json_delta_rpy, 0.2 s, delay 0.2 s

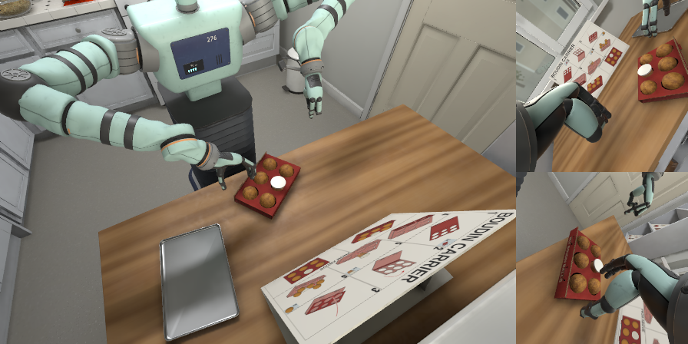R 513 -93 109, 22 2 -98, 4 100 3, 67, tips 12 0 105, 18 78 105, 3 79 105. L 454 196 163, 13 0 -99, -94 33 -12, 0, tips 17 -37 68, 15 -39 104, 6 -36 62. Base. Camera 890 -211 629, -56 27 -78, 49 87 -5

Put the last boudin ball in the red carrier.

{"right": {"position": {"x": -1.2, "y": -36.7, "z": 16.1}}}
